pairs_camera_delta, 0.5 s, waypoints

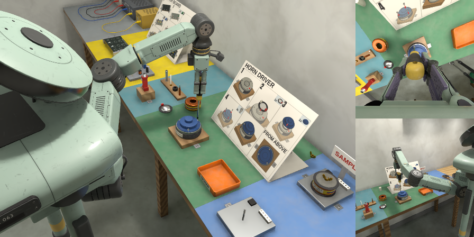R 83 -124 1267, 0 78 62, 4 62 -78, 31. Base. Camera 924, 0 -79 -62

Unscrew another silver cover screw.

position x=-2 y=+0 z=+0 rotation rx=-0.1 ry=+53.4 rz=+42.1 grip=-31 | base forward=+0 left=+0 turn_left=+0.0
